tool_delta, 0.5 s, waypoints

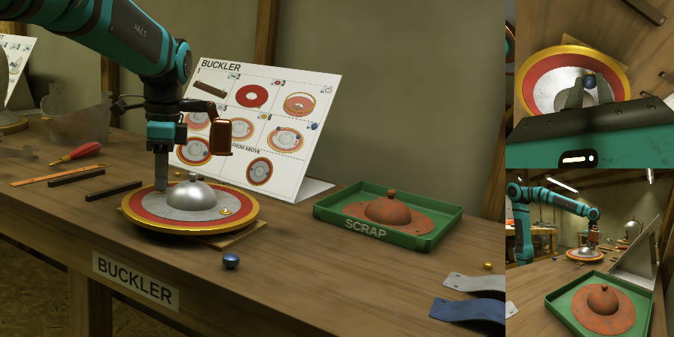R -152 286 853, 0 100 0, -10 0 100, 23. Camera 342, 2 28 96, 100 -7 0

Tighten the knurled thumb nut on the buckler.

R500500500500500647477
